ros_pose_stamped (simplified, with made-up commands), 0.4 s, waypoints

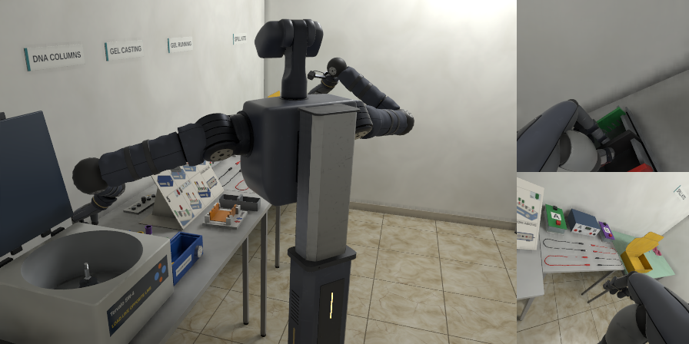R 480 -376 392, 0 0 -100, 100 0 0, 96, tips 15 -12 123, 21 106 124, 4 106 125, -13 107 122, -28 104 102. L 502 540 52, 4 7 -100, -49 -87 -8, 0, tips 15 -35 125, 16 -53 126, 6 -44 74, -10 -40 66, -22 -39 59. Base. Camera -952 634 750, 84 -44 -33, -46 -89 0
right_pose: {position: {x: 0.4804, y: -0.3763, z: 0.3922}, orientation: {x: -0.707, y: -0.707, z: 0.000, w: 0.000}}
right_gripper: {position: 0.0960}
right_thumb: {thumb_x: 0.0149, thumb_y: -0.0121, thumb_z: 0.1231}
right_index: {index_x: 0.0211, index_y: 0.1057, index_z: 0.1242}
right_middle: {middle_x: 0.0039, middle_y: 0.1063, middle_z: 0.1253}
right_ring: {ring_x: -0.0125, ring_y: 0.1067, ring_z: 0.1216}
right_little: {little_x: -0.0282, little_y: 0.1044, little_z: 0.1022}
left_pose: {position: {x: 0.5022, y: 0.5400, z: 0.0525}, orientation: {x: -0.967, y: 0.252, z: -0.009, w: 0.038}}
left_gripper: {position: 0.0000}
left_thumb: {thumb_x: 0.0147, thumb_y: -0.0352, thumb_z: 0.1252}
left_index: {index_x: 0.0163, index_y: -0.0529, index_z: 0.1260}
left_middle: {middle_x: 0.0063, middle_y: -0.0436, middle_z: 0.0744}
left_ring: {ring_x: -0.0100, ring_y: -0.0401, ring_z: 0.0657}
left_little: {little_x: -0.0215, little_y: -0.0389, little_z: 0.0593}
base: {forward: 0.0000, left: 0.0000, turn_left: 0.000}

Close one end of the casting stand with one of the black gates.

right_pose: {position: {x: 0.4804, y: -0.3767, z: 0.3916}, orientation: {x: -0.707, y: -0.707, z: 0.000, w: 0.000}}
right_thumb: {thumb_x: 0.0149, thumb_y: -0.0120, thumb_z: 0.1231}
left_pose: {position: {x: 0.4976, y: 0.5312, z: 0.1025}, orientation: {x: -0.967, y: 0.252, z: -0.009, w: 0.038}}
left_gripper: {position: 0.0004}
left_thumb: {thumb_x: 0.0160, thumb_y: -0.0482, thumb_z: 0.1198}
left_index: {index_x: 0.0184, index_y: -0.0406, index_z: 0.1219}
left_middle: {middle_x: 0.0063, middle_y: -0.0437, middle_z: 0.0714}
left_ring: {ring_x: -0.0100, ring_y: -0.0401, ring_z: 0.0627}
left_little: {little_x: -0.0205, little_y: -0.0389, little_z: 0.0563}
base: {forward: 0.0002, left: 0.0000, turn_left: 0.000}
